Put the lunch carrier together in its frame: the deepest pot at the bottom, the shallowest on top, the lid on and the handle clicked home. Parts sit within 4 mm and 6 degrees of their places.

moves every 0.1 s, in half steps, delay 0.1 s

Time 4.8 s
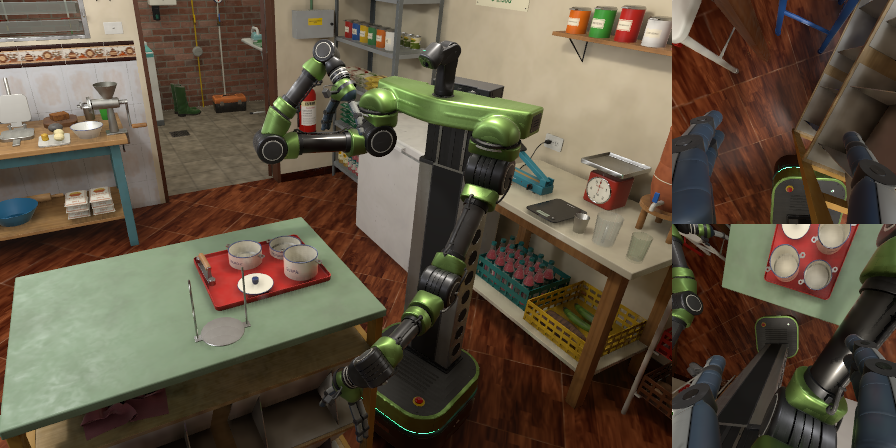C529 R512621631501599485424511564126t500425646i512574647m488574647e453638637 L514773476491599492429499570126t500575645i512426647m488426647e583706536

R501446501e503452494 L501444501e497444497
R503448500e503454494 L503446503e497444497
R503448500e501454493 L503448500e497442497
R504448501e503454494 L503448500e497442497
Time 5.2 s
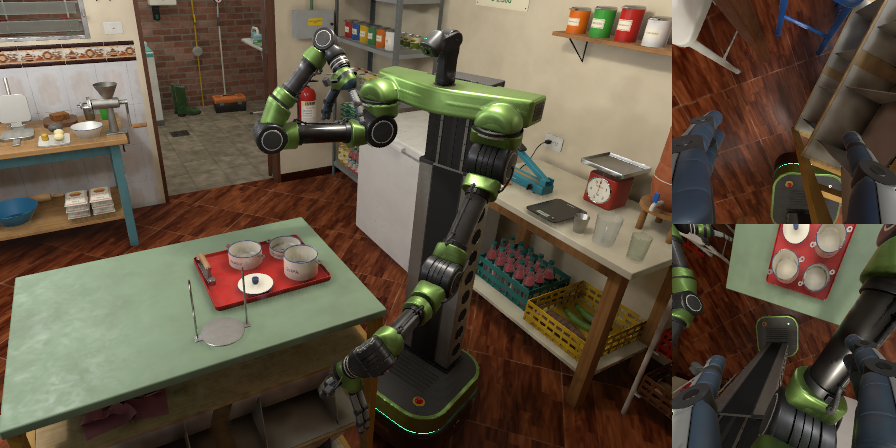C529 R512612631501599485424511564126t500425646i512574647m488574647e453630637 L513764476491599492429499570126t500575645i512426647m488426647e583698536

R503446503e501450496 L503444500e497442497
R503446503e501452496 L501444501e497442497
R503446503e501452496 L503446503e497442497
R503446503e503452494 L503446503e497442497
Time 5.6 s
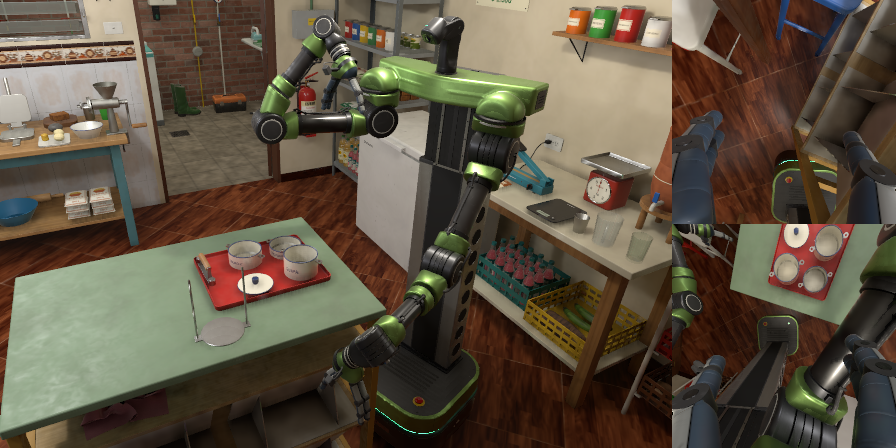C529 R512604631501599485424511564126t500425646i512574647m488574647e453621637 L514756475491599492429499570126t500575645i512426647m488426647e583689536

R503444500e501450493 L501444501e497442497
R503448500e501454493 L501446501e497442497
R503444500e501450493 L501444501e497442497
R503446503e501452496 L501444501e497442497
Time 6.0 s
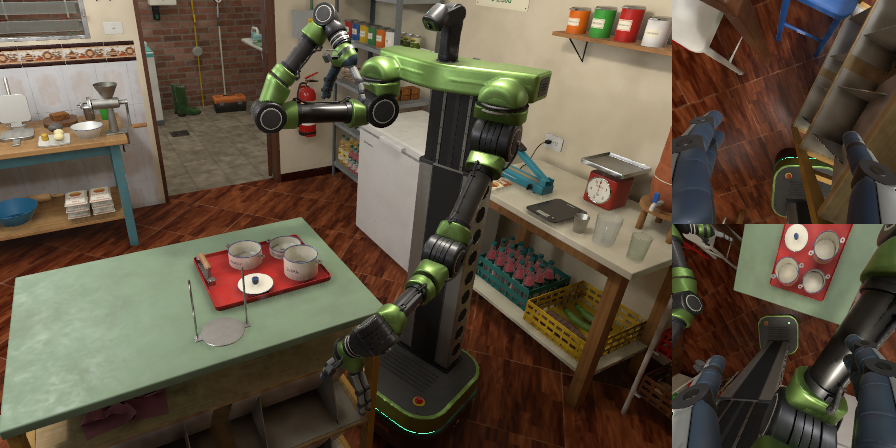C529 R512595631501599485424511564126t500425646i512574647m488574647e453612637 L514747476491599492429499570126t500575645i512426647m488426647e583680536

R503446503e501452496 L501446501e497442497
R503448503e501454496 L501446501e497442497
R503448503e501454493 L503446500e497442497
R503448500e501454493 L503446500e497442497
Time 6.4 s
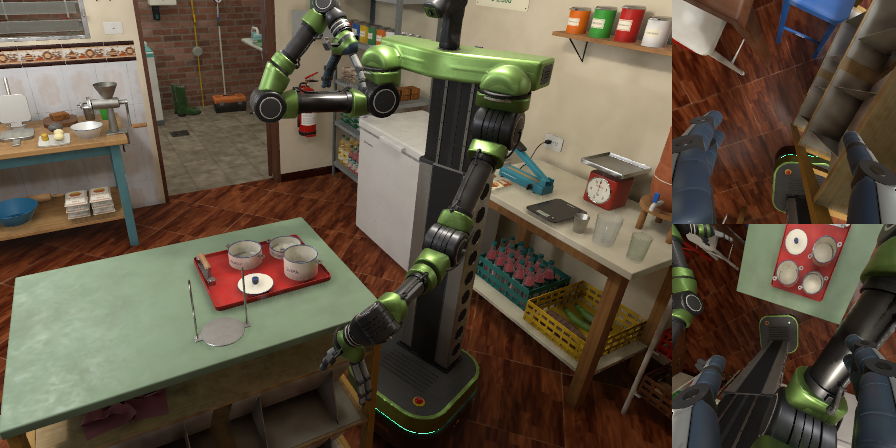C529 R512586631501599485424511564126t500425646i512574647m488574647e453604637 L513738476491599492429499570126t500575645i512426647m488426647e583671536

R503446500e501452493 L503446500e497442497
R503450500e501456493 L503450503e497442497
R503456503e503462494 L503456503e496440496
R503466503e501472496 L503464503e496448496
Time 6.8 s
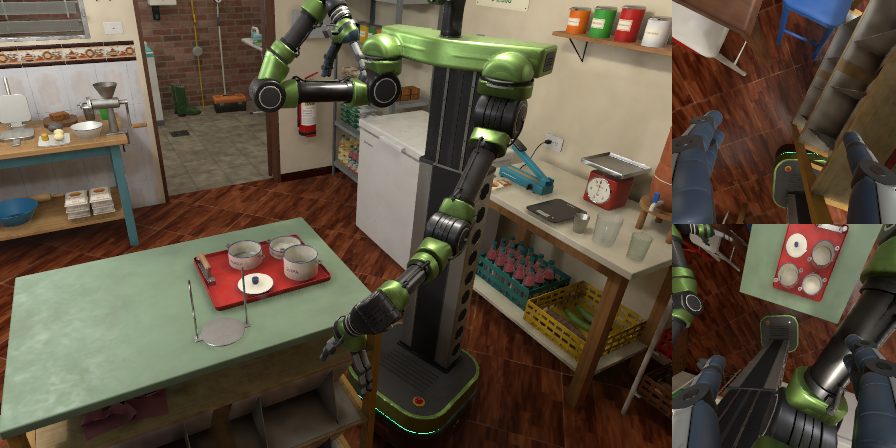C529 R512578631501599485424511564126t500425646i512574647m488574647e453595637 L514730475491599492429499570126t500575645i512426647m488426647e583663536

R503476503 L501476501e496462496
hold
hold
hold
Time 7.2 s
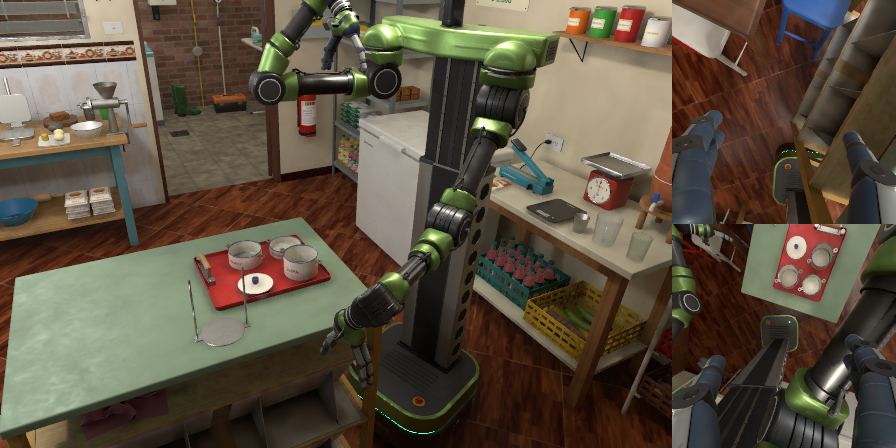C529 R512573631501599485424511564126t500425646i512574647m488574647e453591637 L514725476491599492429499570126t500575645i512426647m488426647e583656536

hold
hold
R501498501t500501500i500499500m500499500 L504494504499500501500
R490504493493500499500t500509500i500491500m500491500 L512486514494500506500
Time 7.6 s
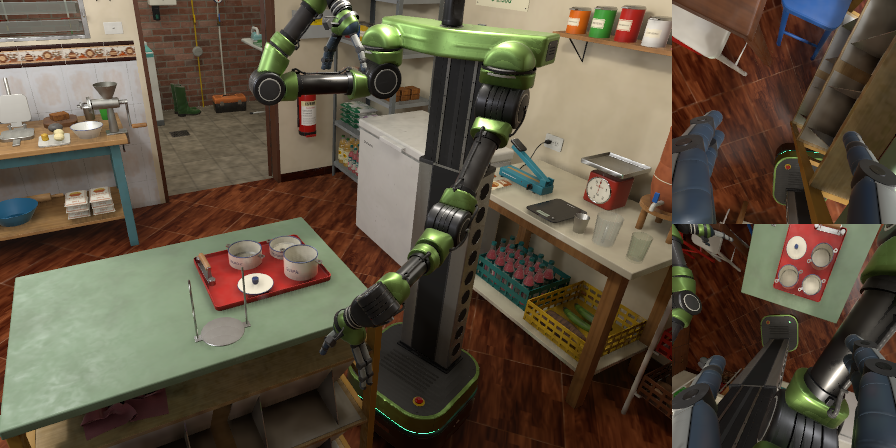C529 R512573631501599485424511564126t500425646i512574647m488574647e453591637 L513725476491599492429499570126t500575645i512426647m488426647e583656536

R473512482484502496500t500512500i500488500m500488500 L522474527489500509500
R451522470473502491500t500511500i500489500m500489500 L535460545480500514500
R433530460464504488500t500510499i500490499m500490499 L546444562473500519500
R419538457457504487500t500511500i500489500m500489500 L555434576469500523500
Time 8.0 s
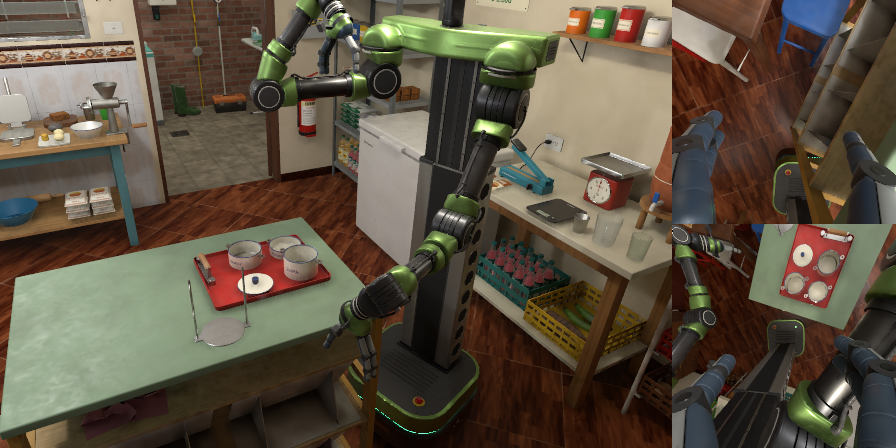C529 R507575627505597476425519563106t500438646i512561647m488561647e452597641 L517721480486598485429500570126t500575645i512426647m488426647e588664543

R409542456456506488500t500511500i500489500m500489500 L561428584466500526500
R405546460455510492500t500512500i500488500m500488500 L562428582466500526500
R402550466456518499500t500511500i500489500m500489500 L559430577466500526500
R398554476458524503500t500511500i500489500m500489500 L550440563471500522500
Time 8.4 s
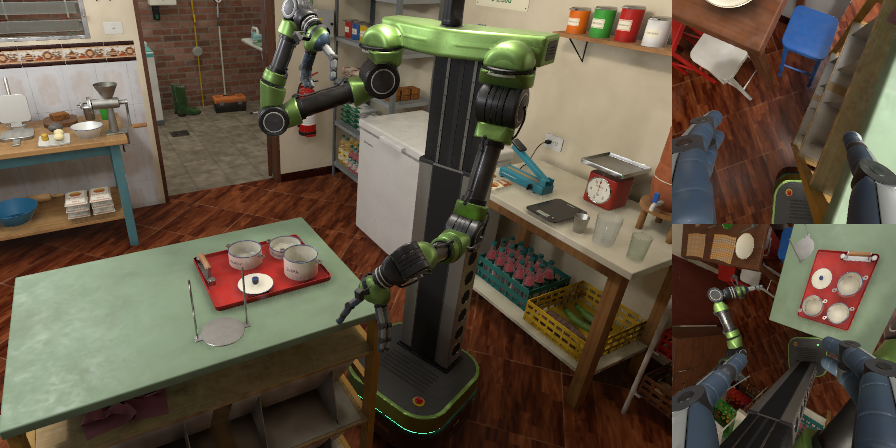C529 R492582619510588453429539559078t500452646i512547647m488547647e455621652 L526710492472590467428503570126t500575645i512426647m488426647e603677563

R397558486459528505500t500512500i500488500m500488500 L539454549478500517500
R395564496460530506500t500512500i500488500m500488500 L526470531486500509500
R395568504463532509500t500512500i500488500m500488500 L513486515493500504500
R396574516469536512500t500512500i500488500m500488500 L506494506
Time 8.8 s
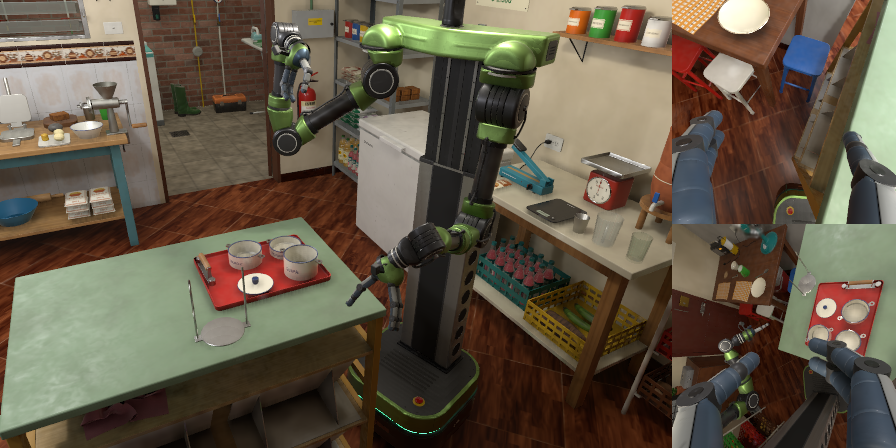C529 R474592617500575434437552558050t500466646i512533647m488533647e465642663 L531702500465583456428506569126t500575645i512426647m488426647e613682577

R399578524475538515500t500506500i500495500m500495500
R404584535476540516500t500510497i500492498m500492498
R410590544478542517500t500503500i500497500m500497500
R419594555483542517500t500507498i500494499m500494499
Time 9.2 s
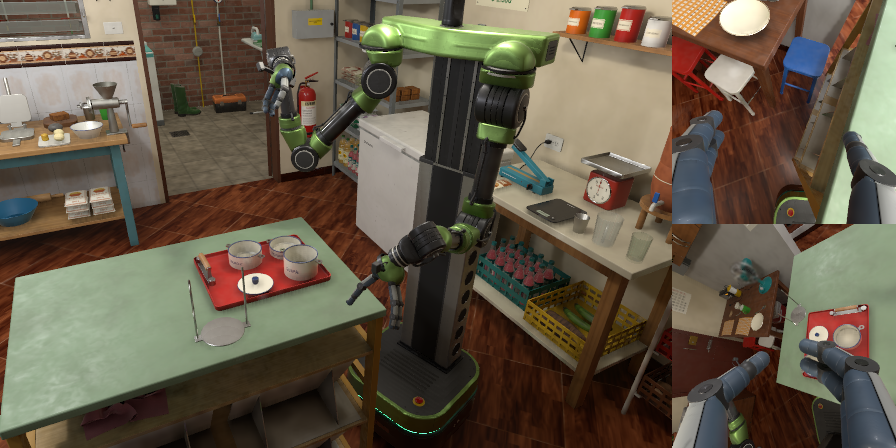C529 R456605620480563425446557562029t500477645i512523646m488523646e481660670 L531702500464582456428506569126t500575645i512426647m488426647e614682578

R426598562490544519500t500518494i500486496m500486496
R436602566496544518500t500502500i500498500m500498500
R443606570502544518500t500508498i500493498m500493498
R456608574505542518500t500490503i500505502m500505502
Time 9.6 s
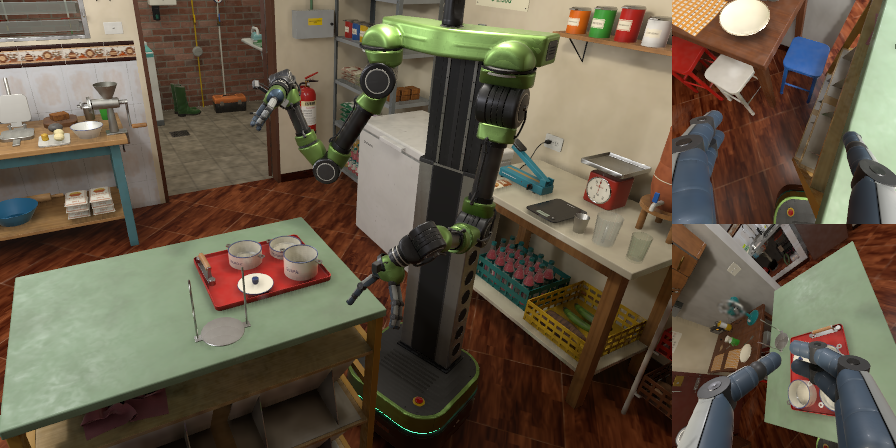C529 R443621630456555429457556570012t500487643i512516645m488516645e501673674 L531702500464582456428506569126t500575645i512426647m488426647e614682578

R464610577506542517500t500493503
R477612578510540515500i500505502m500505502
R487614579514538514500t500497501
R500616581519536512500
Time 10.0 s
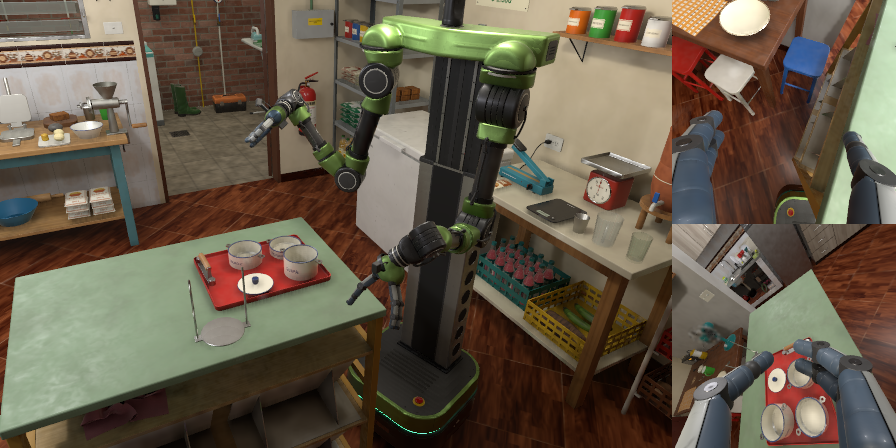C529 R436639643436552444469550581022t500480646i512519646m488519646e522681672 L531702500464582456428506569126t500575645i512426647m488426647e614682578

R510616579523534511500
R524616576524534510500
R534616572527534509500
R545616569528530508500
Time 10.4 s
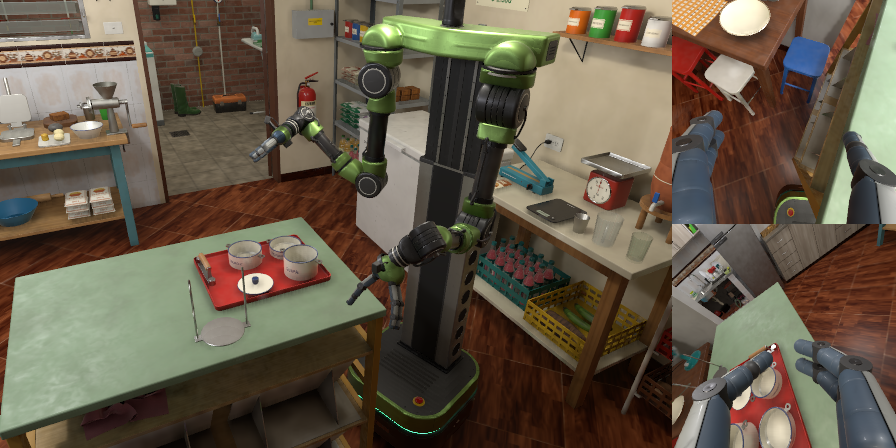C529 R437659657423553464483539591023t500479645i512519647m488519647e541683666 L531702500464582456428506569126t500575645i512426647m488426647e614682578

R553614563531526505500
R565614557534522502500
R574610550534520499500
R578606543535516498500
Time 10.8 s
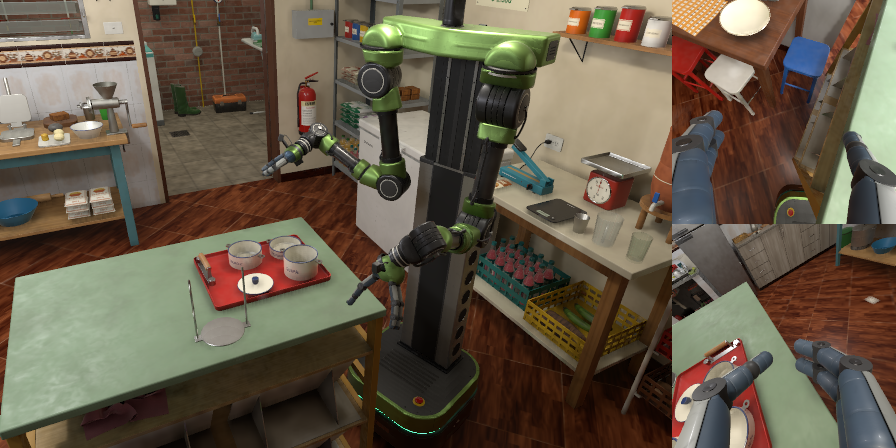C529 R445678667417554485496522598023t500479645i512519647m488520647e560681656 L532702500464582456428506569126t500575645i512426647m488426647e614682578

R577596538533514498500
R564580532528512497500
R550560523521510498500
R530536515
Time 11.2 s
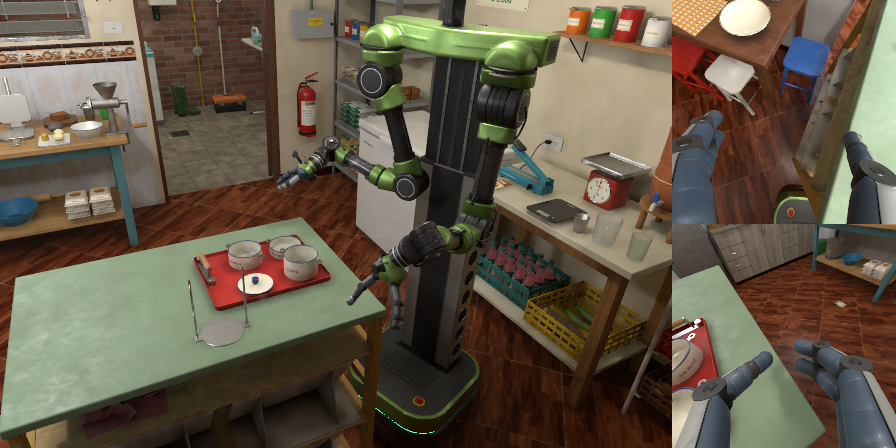C529 R457693674417556501504504600023t500479645i512519647m488519647e574675644 L532702500464582456428506569126t500575645i512426647m488426647e614682578

hold
hold
hold
R501500501
hold
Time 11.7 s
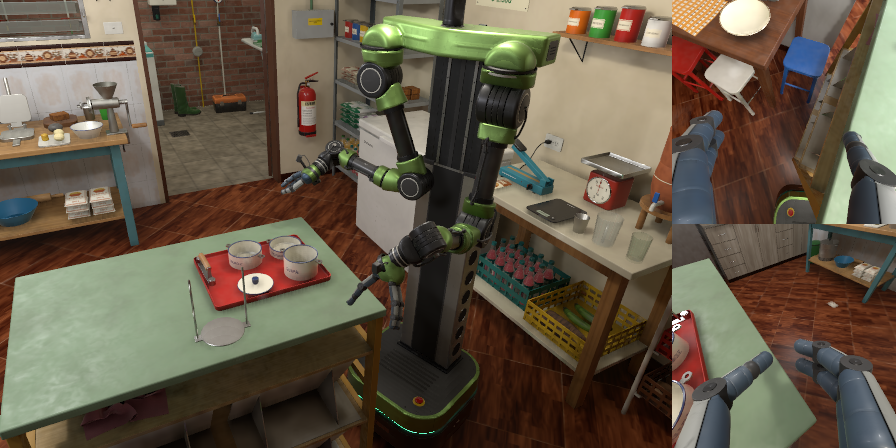C529 R460697675418556505506500600023t500479645i512519647m488519647e577673641 L532702500464582456428506569126t500575645i512426647m488426647e614682578

hold
hold
hold
R503498503 L503498503
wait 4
B502505500
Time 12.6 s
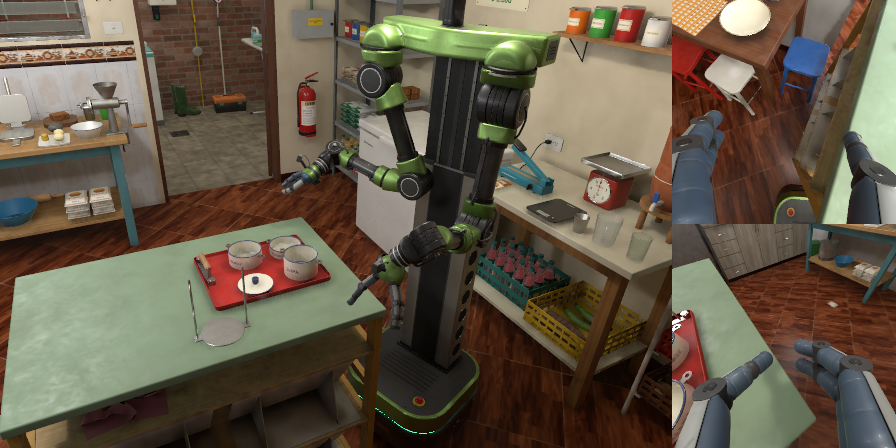C529 R460697675418556505506500600023t500479645i512519647m488519647e577673641 L532702500464582456428506569126t500575645i512426647m488426647e614682578

B507514501
B513525502
B518535503
B522544504
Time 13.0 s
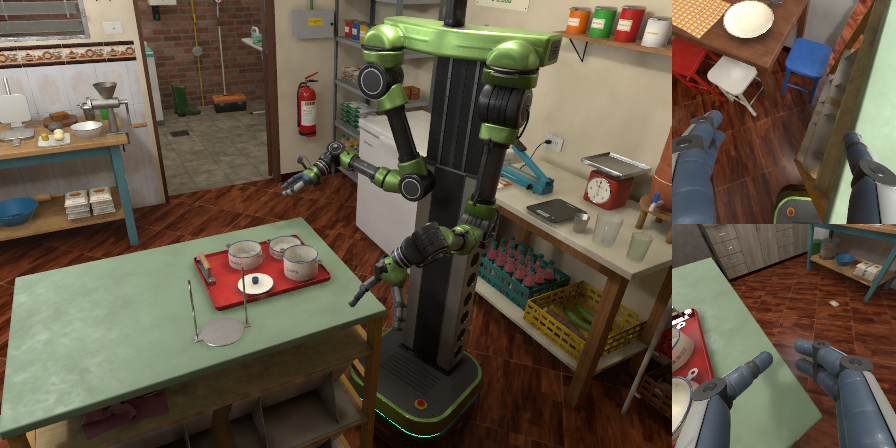C529 R461697671418557504506501600023t500479645i512519647m488519647e579673635 L534701496465582455428506569126t500575645i512426647m488426647e616682572

B526551505
B529556505
B530559505
R500500503 B530560505
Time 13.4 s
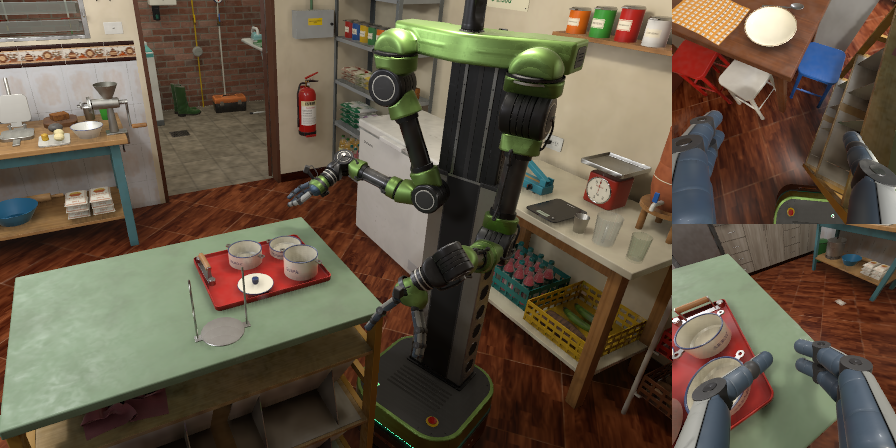C529 R469697645417556503504500600023t500479645i512519647m488519647e587673613 L544702472465582455427506568126t500575645i512426647m488426647e624682551

B529559505
B528556505
B526551505
B523544504
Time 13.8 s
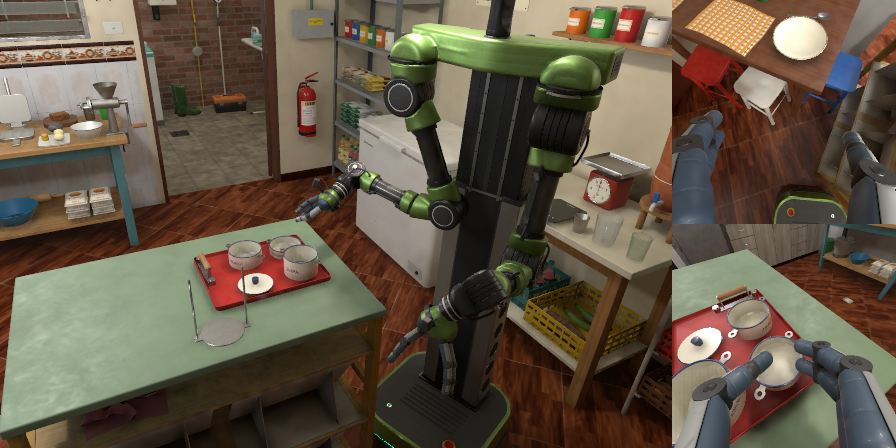C529 R479697617417556502503500600023t500479645i512519647m488519647e597673587 L556702445466582455426506567126t500575645i512426647m488426647e635682525

B518536503
B513526502
B508515502
hold
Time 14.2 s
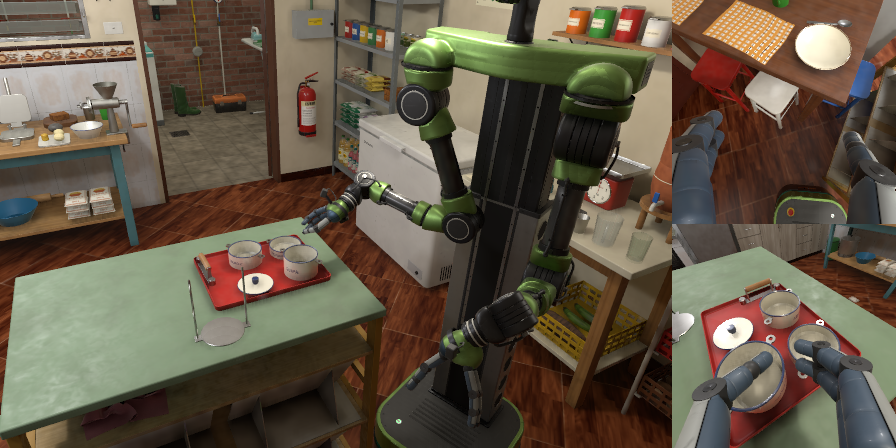C529 R485696599417556502502500600023t500479645i512519647m488519647e603673570 L564702427466583455425505566126t500575645i512426647m488426647e642682509

hold
hold
hold
hold
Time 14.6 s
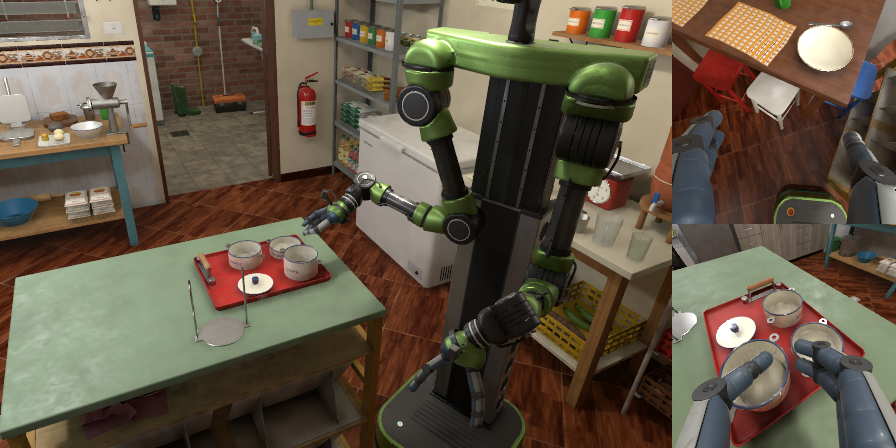C529 R485697599417556501502500600023t500479645i512519647m488519647e603673569 L564702427466582454425506566126t500575645i512426647m488426647e643682508

hold
hold
hold
hold
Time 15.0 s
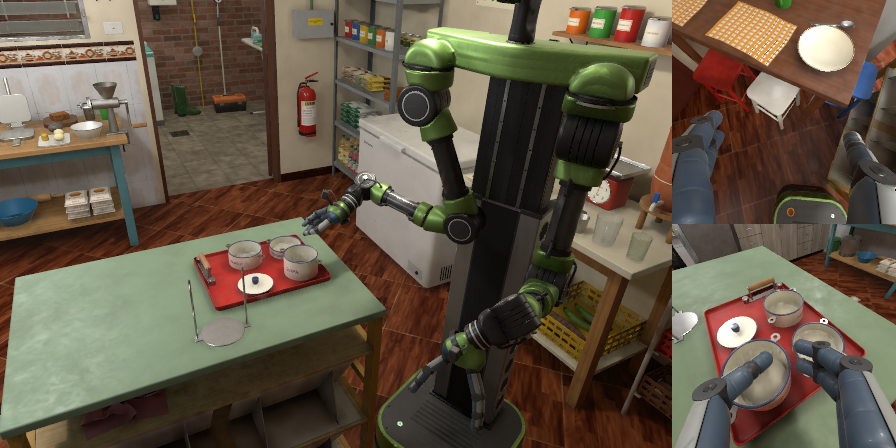C529 R485697598417556501502500600023t500479645i512519647m488519647e603673569 L564702426466582455425506566126t500575645i512426647m488426647e643682507

hold
hold
hold
R500516503500500497500
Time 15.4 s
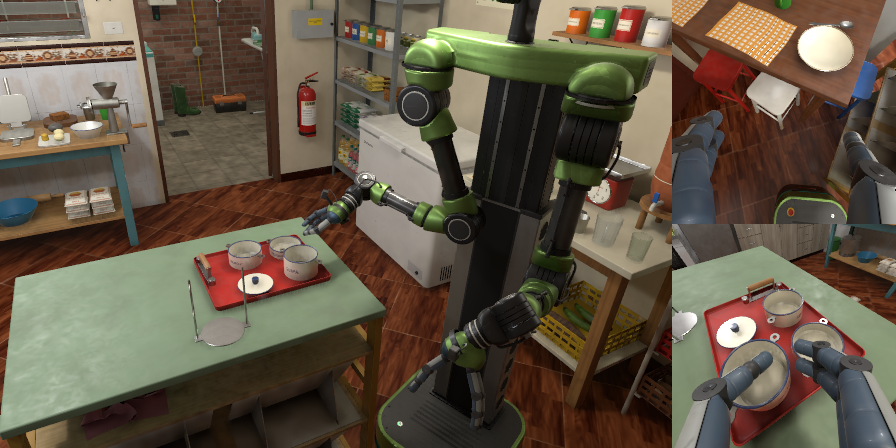C529 R485697598417556501502500600023t500479645i512519647m488519647e603673569 L564702426466582455425506566126t500575645i512426647m488426647e643682507

R500536506501500493500
R496560507500500492500
R493574507
R489572506
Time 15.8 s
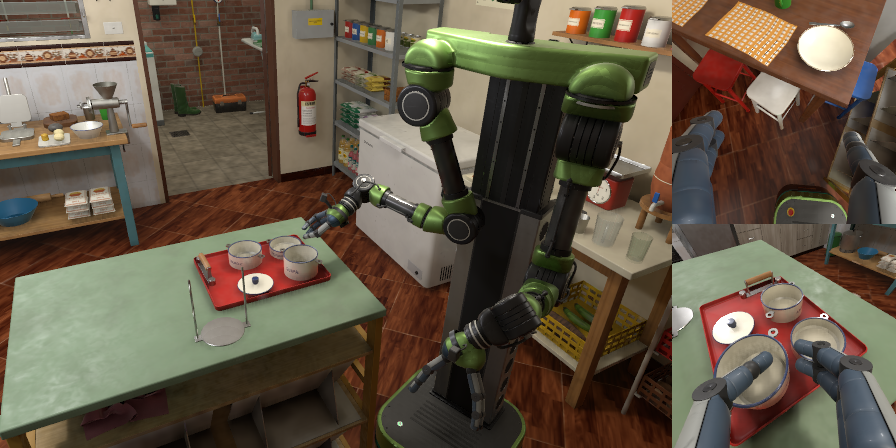C529 R485702599419559502502500600023t500479645i512519647m488519647e603673569 L564702426466582455425506566126t500575645i512426647m488426647e643682507

R486564503
R484552502
R487544502
R490530502
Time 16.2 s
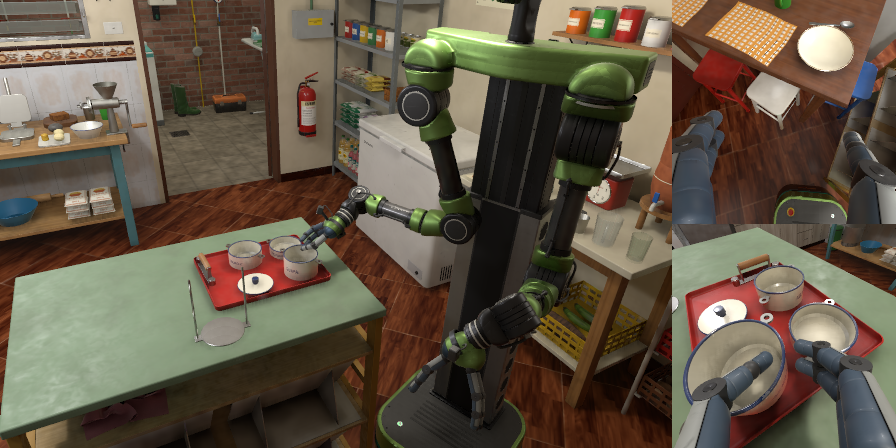C529 R482713599420560501502500600023t500479645i512519647m488519647e601675572 L564702426466582455425506566126t500575645i512426647m488426647e643682507

hold
hold
hold
hold
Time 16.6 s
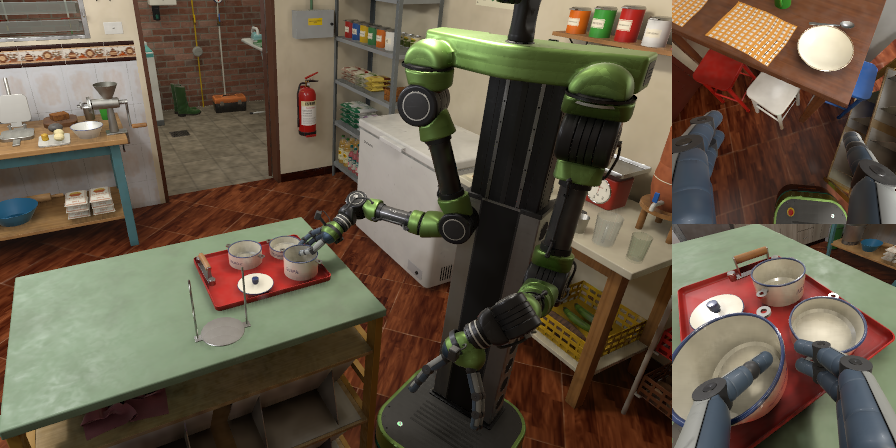C529 R481717599420560501502500600023t500479645i512519647m488519647e600675573 L564702426466582455425506566126t500575645i512426647m488426647e643682507

Rt500505500i500495500m500495500
hold
Rt500505500i500495500m500495500
Rt500505500i500495500m500495500
Rt500505500i500495500m500495500
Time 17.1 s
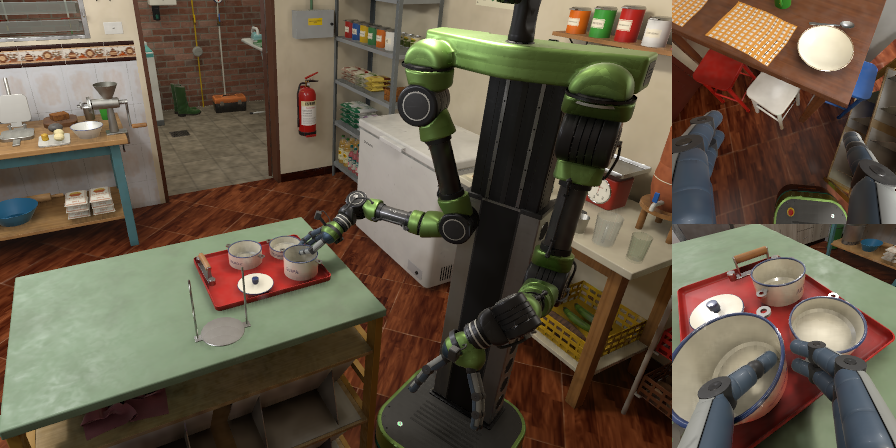C529 R481717599420560501502500600013t500484645i512515647m488515647e600675573 L564702426466582455425506566126t500575645i512426647m488426647e643682507

Rt500505500i500495500m500495500
Rt500505500i500495500m500495500
Rt500505500i500495500m500495500
Rt500505500i500495500m500495500
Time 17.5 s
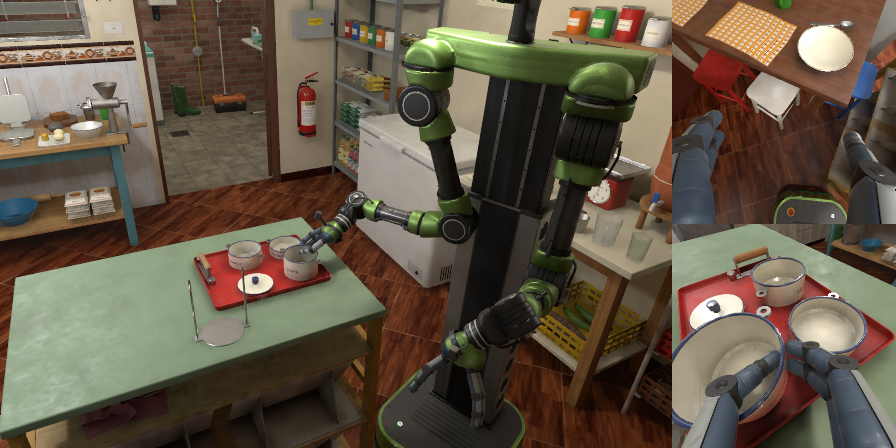C529 R481717599420560501502500600002t500490646i512509647m488509647e600675573 L564702426466582455425506566126t500575645i512426647m488426647e643682507

Rt500506497i500495498m500494498
Rt500519489i500486492m500484492
Rt500530479i500477486m500475485
Rt500531478i500475485m500473484
Rt500531478i500475485
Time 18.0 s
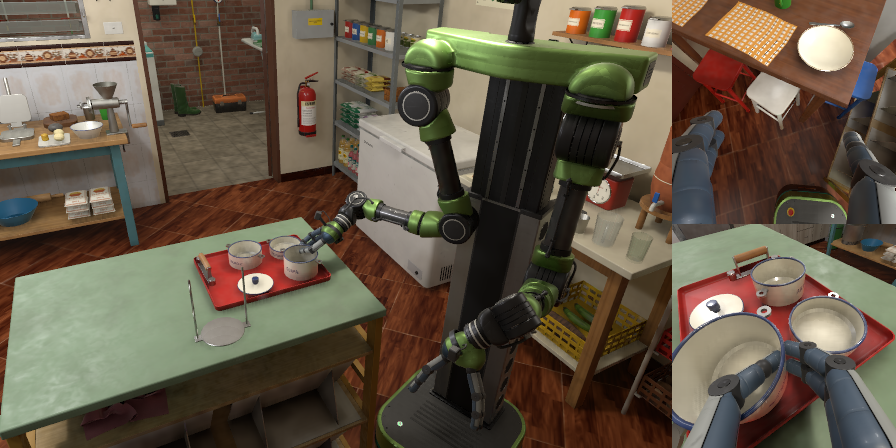C529 R481717599420560501502500600000t500493644i512506646m488508647e600675573 L564702426466582455425506566126t500575645i512426647m488426647e643682507

R503490503m500473484
R503474503t500530479
R501452501
R501430501
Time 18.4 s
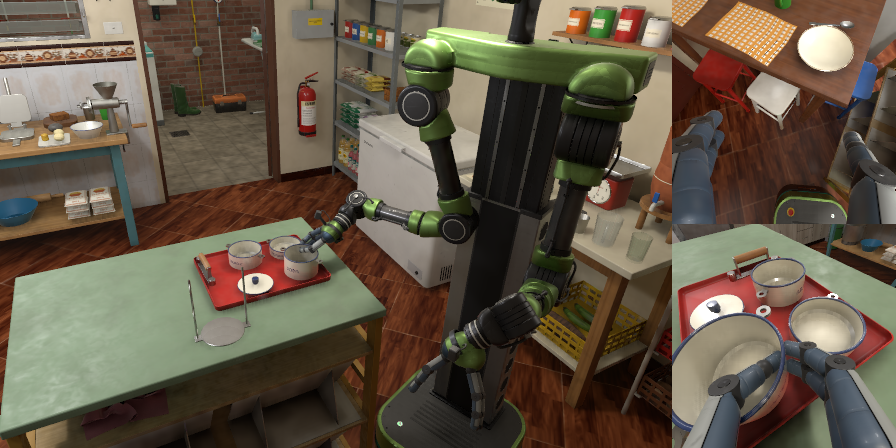C529 R481716599420560502502500600000t500493644i512506646m488508647e600675573 L564702426466582455425506566126t500575645i512426647m488426647e643682507

R501424501
R501430501
R501450501
R501470501500500500500
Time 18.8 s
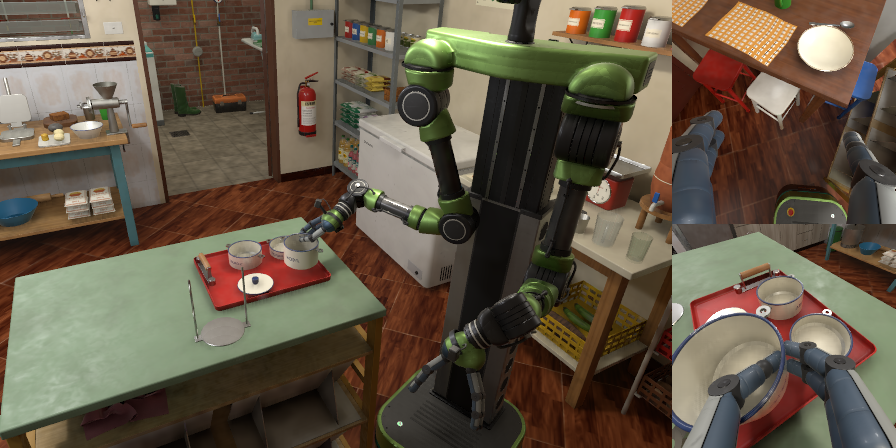C529 R481705599420560502502500600000t500493644i512506646m488508647e600675573 L564702426466582455425506566126t500575645i512426647m488426647e643682507

hold
Rm500472483
hold
hold
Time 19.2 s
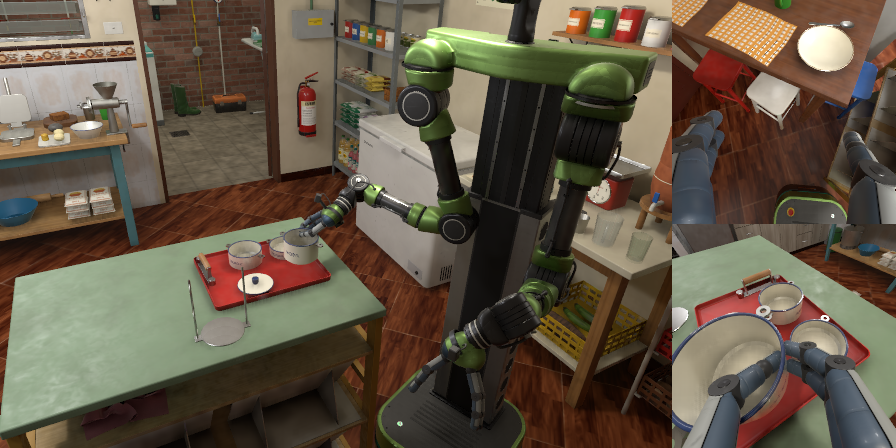C529 R481701599420560502502500600000t500493644i512506646m488508647e600675573 L564702426466582455425506566126t500575645i512426647m488426647e643682507

R487488493497496500500
R473476482497492500500
R449456467497484500500
R430440454497478500500
R414426445497472500500
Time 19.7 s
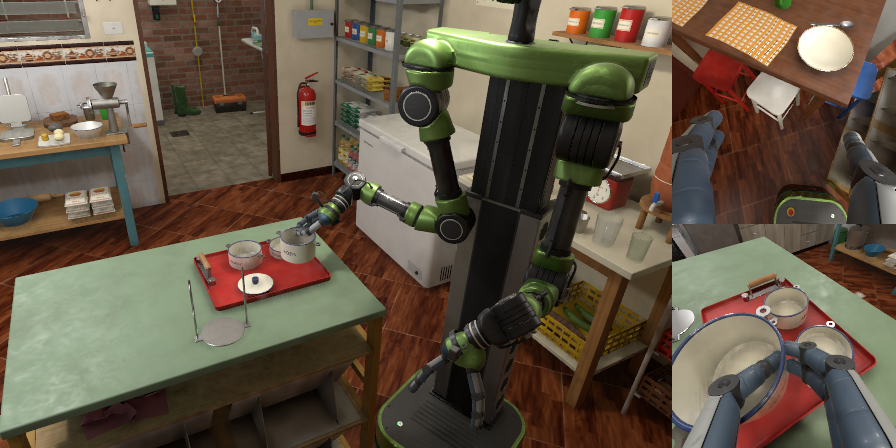C529 R477698596420560498498500600000t500493644i512506646m488508647e598677577 L564702426466582455425506566126t500575645i512426647m488426647e643682507

R409420439497470500500
R407418435497468500500
R408418431497468500500
R411418425497466500500
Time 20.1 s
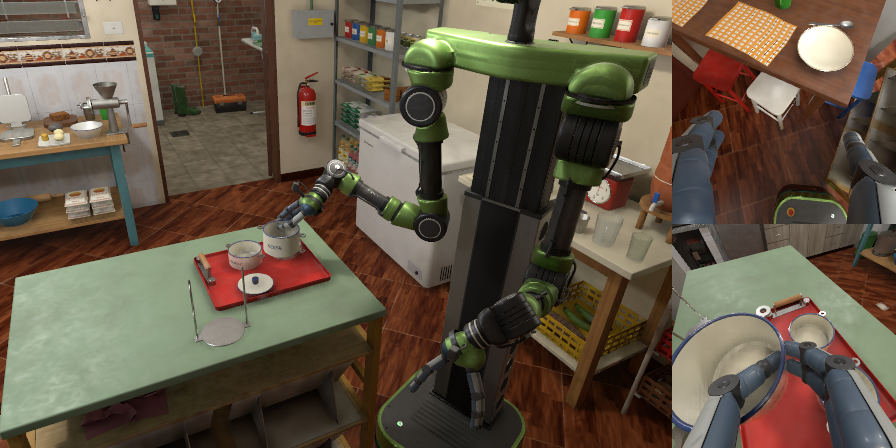C529 R463686586422560485482501598000t500493644i512506646m488508647e580682588 L564702426466582455425506566126t500575645i512426647m488426647e643682507

R412418421497466500500
R417418416497466500500
R421420412497466500500
R424426406497466500500
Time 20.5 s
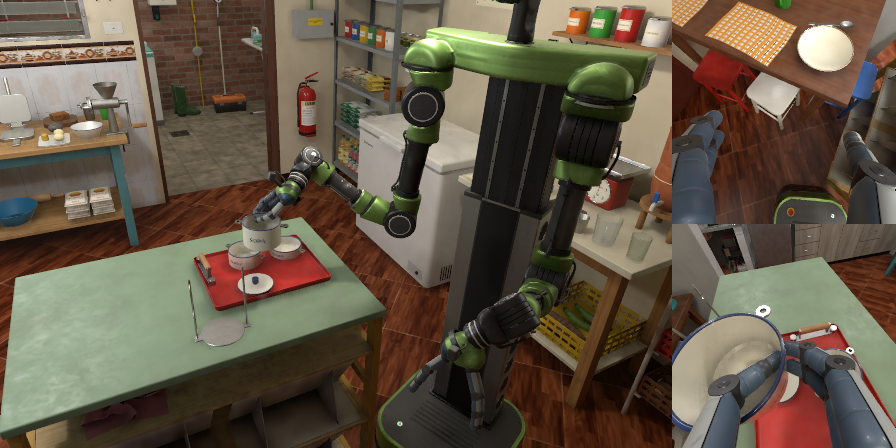C529 R448673573426560470464502593000t500493644i512506646m488508647e556682594 L564702426466582454425506566126t500575645i512426647m488426647e643682507

R425436399499464499500
R428448391500462500500t500530480i500476486m500471482
R432462384500462500500
R437480378500462500500
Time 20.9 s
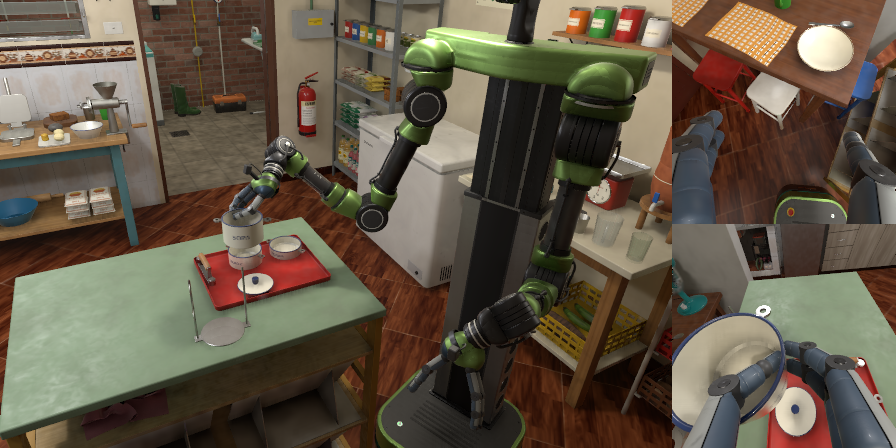C529 R435663556434561456446503584000t500493644i512506646m488508647e534677593 L564702426466582454425506566126t500575645i512426647m488426647e643682508

R442496376500462500500
R447508379500464500500
R454514386500466500500
R465514407500472500500
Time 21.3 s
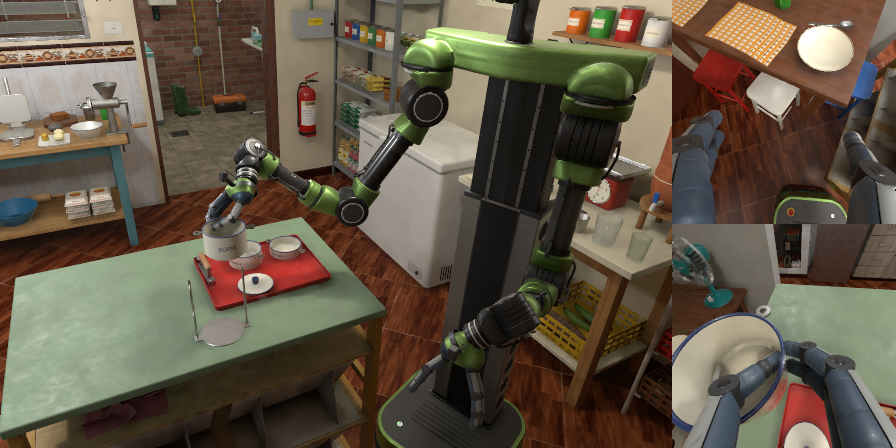C529 R424661536445561443429502571000t500493644i512506646m488508646e518669587 L564702426466582454425506566126t500575645i512426647m488426647e643682508

R475512431500480500500
R488506461
hold
hold
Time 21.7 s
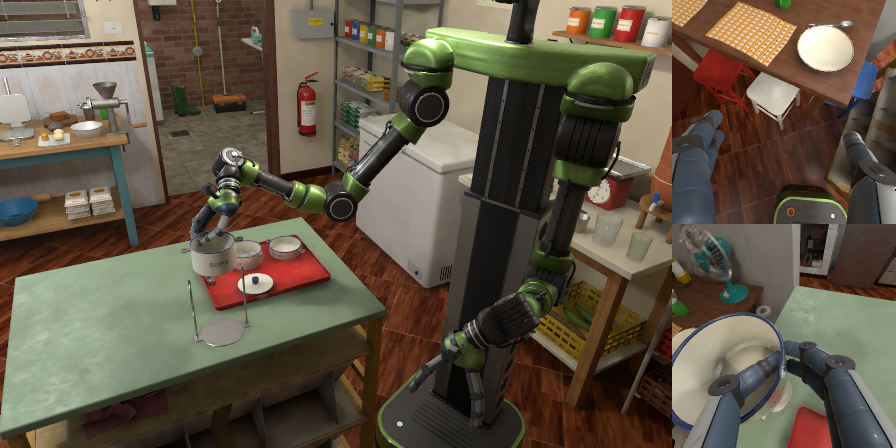C529 R419664522453562436420502560000t500493644i512506646m488508646e510663582 L564702426466582454425506566126t500575645i512426647m488426647e643682508

hold
hold
hold
hold
hold
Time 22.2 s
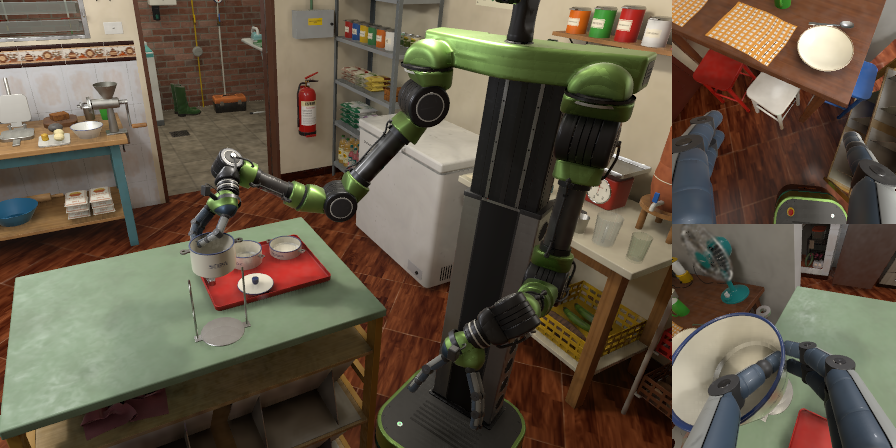C529 R419664522453561436420502560000t500493644i512506646m488508646e510663582 L564702426466582454425506566126t500575645i512426647m488426647e643682508

hold
R506494500
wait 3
R504514499500498500500m500470481
R506532497501498501500
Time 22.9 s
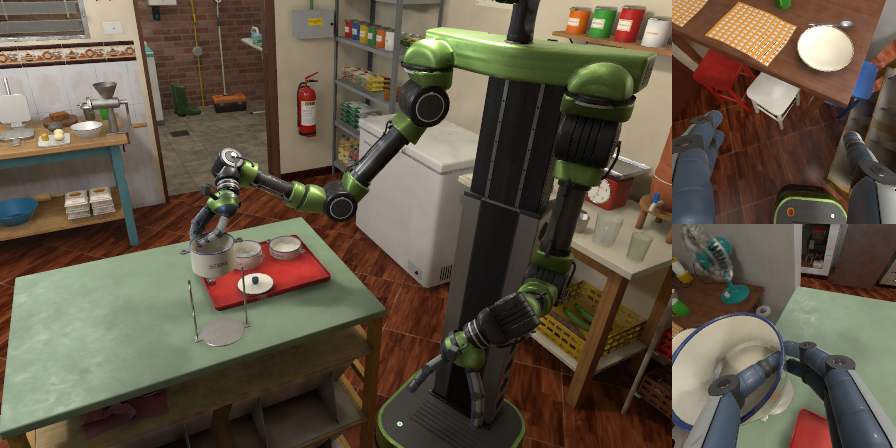C529 R419664522453561436420502560000t500493644i512506646m488508646e510663582 L564702426466582454425506566126t500575645i512426647m488426647e643682508

R506558497
R504572499
R506578500
R504572501
